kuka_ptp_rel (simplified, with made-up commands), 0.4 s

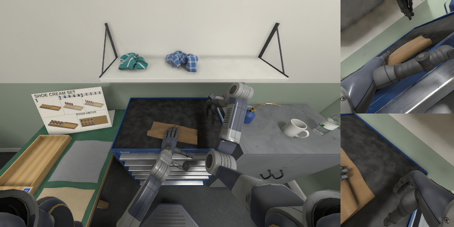R joints -2 46 19 83 6 -104 -19, 570 -218 1062, -17 14 -97, 97 20 -14, 63, tips 15 -18 121, 21 60 125, 4 60 125, -14 107 122, -28 103 103. L joints 31 -12 -63 99 -36 -33 34, 455 -26 922, 42 -17 -89, -88 15 -45, 96, tips 122 -3 32, 27 -147 93, 4 -156 99, -17 -146 97, -40 -123 85. Torso joints 687. Base. Head 0 46. Camera 114 -1 1549, 70 0 -72, 0 -100 0

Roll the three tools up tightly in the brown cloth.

R: PTP_REL {A1 -0.03, A2 0.04, A3 -0.03, A4 -0.12, A5 -0.04, A6 0.07, A7 0.03}
R: GRIP(63.7)
L: PTP_REL {A1 0.57, A2 6.80, A3 -5.66, A4 3.10, A5 4.41, A6 -10.42, A7 1.53}
